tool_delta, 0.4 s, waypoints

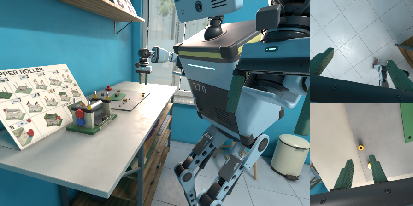R -76 247 1206, -1 100 1, -97 -1 25, 33. L 190 103 265, -14 98 -16, -42 8 90, 110. Base. Camera 370, 1 32 95, 100 -4 0

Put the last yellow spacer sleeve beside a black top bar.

R499499511500500499501 L500500500 B500500500
